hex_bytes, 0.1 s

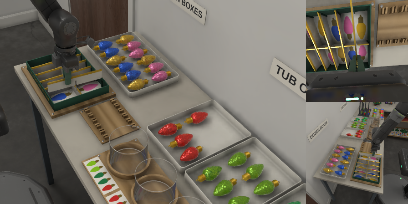R -268 875 1107, -5 100 -3, 53 0 -85, 2. Base. Camera 1722, 3 66 75, 100 -4 0

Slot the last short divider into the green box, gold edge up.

8107FF82B800800800FFB800800800
